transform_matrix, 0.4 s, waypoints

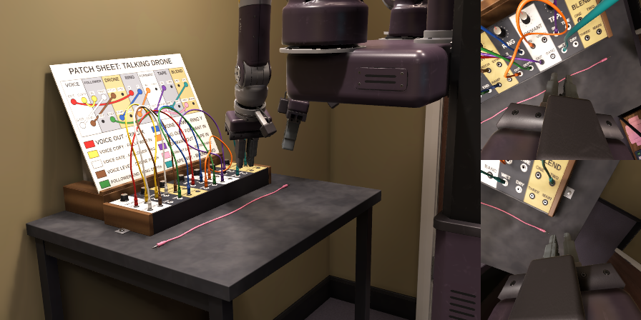R 401 -260 101, 19 13 -97, 58 -82 0, 15. L 399 -65 101, 29 -22 -93, -60 -80 0, 15. Base. Camera -351 953 409, 58 -78 -24, -80 -59 -3
right matrix: 0.793 0.579 0.189 0.401 0.563 -0.815 0.134 -0.260 0.232 0.000 -0.973 0.101; gripper: 0.015
left matrix: 0.745 -0.603 0.286 0.399 -0.563 -0.798 -0.216 -0.065 0.358 0.000 -0.934 0.101; gripper: 0.015
base: 0.000 0.000 0.000

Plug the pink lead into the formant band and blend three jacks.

right matrix: 0.794 0.580 0.183 0.396 0.564 -0.815 0.132 -0.263 0.226 -0.002 -0.974 0.102
left matrix: 0.746 -0.603 0.282 0.396 -0.564 -0.798 -0.214 -0.061 0.353 0.001 -0.935 0.103
